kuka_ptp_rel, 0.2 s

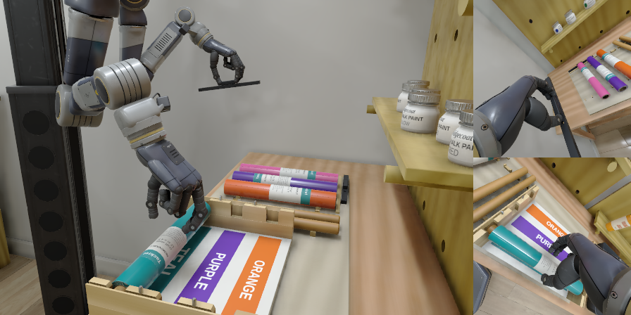R joints 35 -17 29 116 24 -81 -39, 210 -411 112, -20 6 -98, 91 -37 -21, 50, tips 15 14 124, 24 79 125, 7 79 126, -10 40 64, -22 39 59. L joints 16 0 4 137 29 -97 -26, 373 202 295, 17 -6 -98, -92 35 -18, 42, tips 15 -19 124, 23 -75 126, 7 -75 125, -10 -43 55, -22 -42 50. Torso joints 665. Base. Camera 241 -980 395, 13 95 -29, 99 -13 2

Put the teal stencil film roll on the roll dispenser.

R: PTP_REL {A1 -1.47, A2 2.72, A3 1.53, A4 1.34, A5 1.04, A6 -5.95, A7 -4.88}
R: GRIP(49.8)
R: SET_ring({ring_x 0.0, ring_y 0.0, ring_z 1.3})
L: GRIP(27.0)
